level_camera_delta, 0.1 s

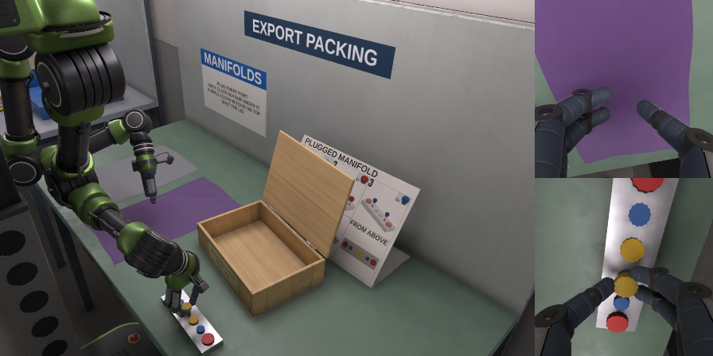R -193 823 702, 0 100 0, -60 0 -80, 16, tips 0 -17 146, 12 15 146, -12 17 147. L -364 765 1092, 0 100 0, 37 0 -93, 25, tips 0 22 146, 12 -20 146, -12 -21 146. Base. Camera 871, 0 54 84, 100 -1 0

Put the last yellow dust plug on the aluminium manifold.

R500507499500500500485t500509497i500494498m500490497 L500500500500500500499t500500500i500500500m500499500 B500500500
